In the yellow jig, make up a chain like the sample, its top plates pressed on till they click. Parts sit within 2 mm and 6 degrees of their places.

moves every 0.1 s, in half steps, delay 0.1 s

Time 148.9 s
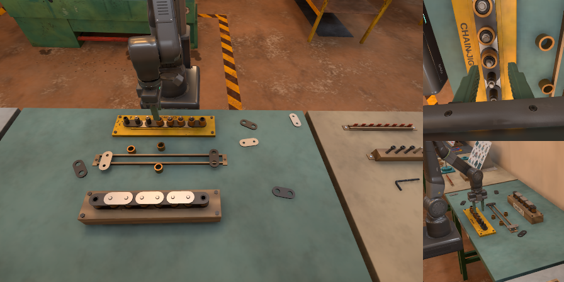C553 R457636376500600499503499400039e461506434

R513500395
R513504393
R513506393
R513506395
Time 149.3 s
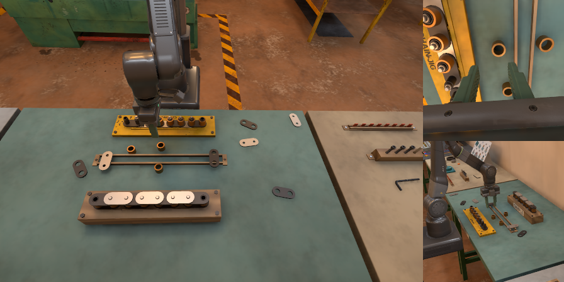C553 R460635353500600500503500400039e464509418

R512512403
R509520416
R507528446
R502532476
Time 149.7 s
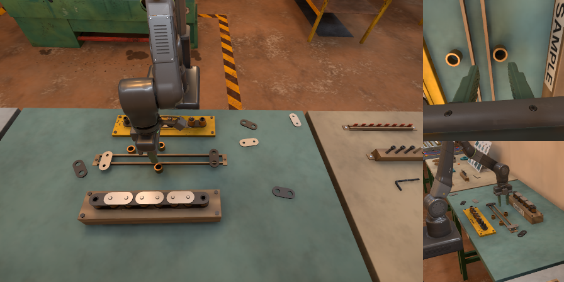C553 R462639333500600501503501400039e467514400

R501520496
hold
hold
hold
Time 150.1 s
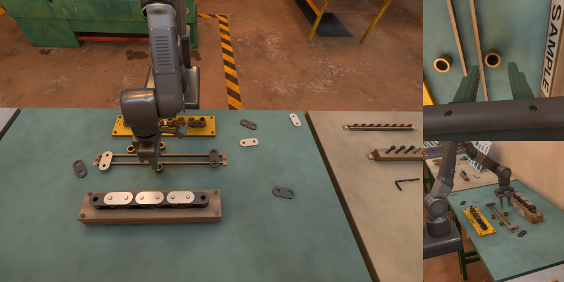C553 R463643331500600500503500400039e468517395

hold
hold
R499498504
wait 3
R500512502
R498528502
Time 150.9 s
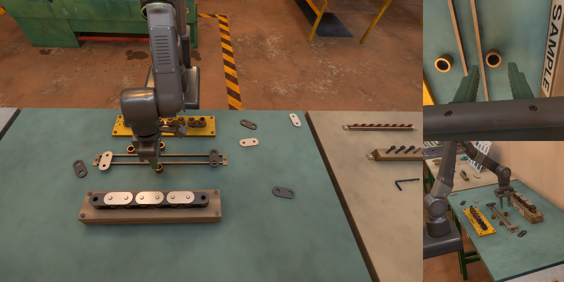C553 R463643332500600500503500400039e468517395

R498538502
R500542502
R500536502
R500524502
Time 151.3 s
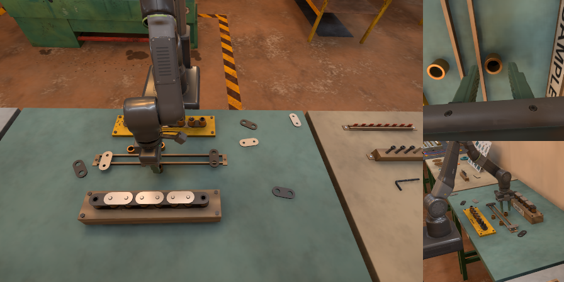C553 R462650332500600500503500400039e469519389

R500510502
hold
hold
R500500502500500500461
hold
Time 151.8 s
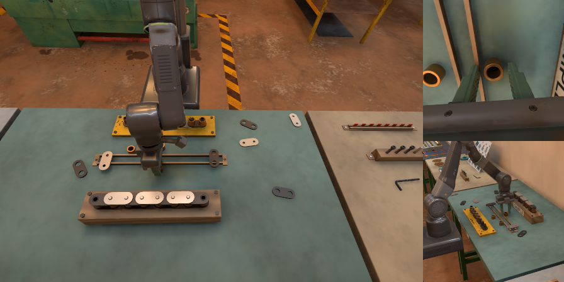C553 R462654332500600500503500400039e469521387

R500498502
hold
hold
hold
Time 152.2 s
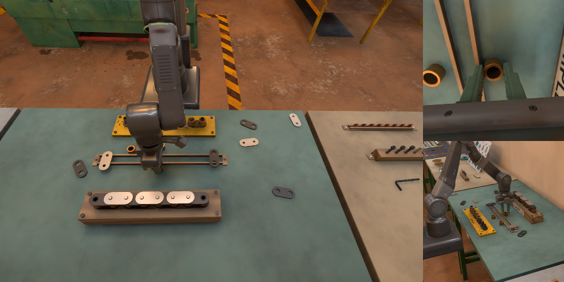C553 R462654332500600500503500400026e469521387

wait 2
R500484502
R499466506
R495448521
R487438541
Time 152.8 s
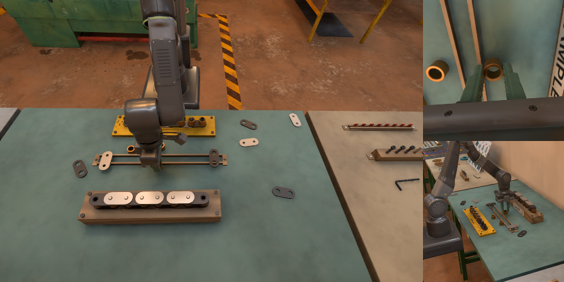C553 R462649333500600500503500400026e469519390

R478444563
R473458583
R469466592
R469468594
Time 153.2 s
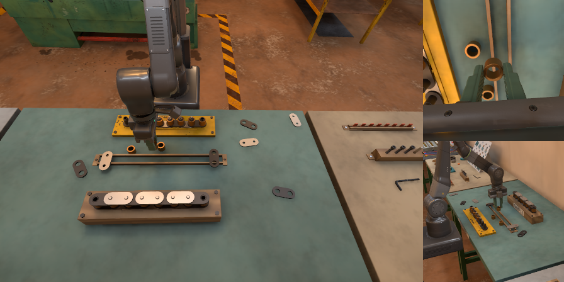C553 R457638347500600500503500400026e465512407

R468472596
R468480596
R469490592
R473498583
